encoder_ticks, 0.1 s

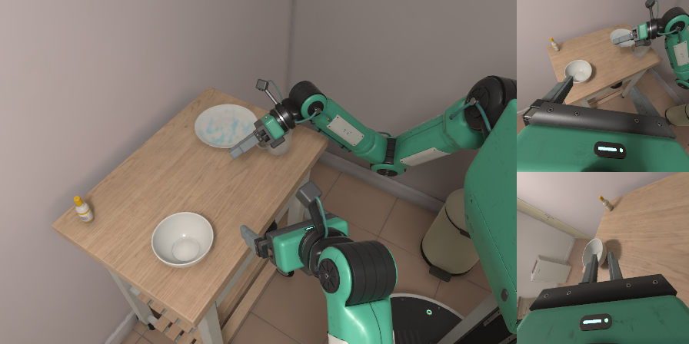R joints 13 27 7 124 -133 72 32, 606 -305 1051, 82 38 -44, 6 -81 -59, 19. L joints 64 28 -48 125 -116 75 12, 520 -24 1178, 39 -71 -58, -91 -40 -13, 110. Torso joints 673. Camera 561 339 1743, -1 -64 -77, -100 1 0
2192,2354,2132,3462,533,2870,2416,19,2774,2366,1497,3471,725,2905,2189,110,673

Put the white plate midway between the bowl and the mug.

2164,2344,2209,3468,552,2892,2480,19,2775,2365,1498,3471,725,2906,2190,110,672
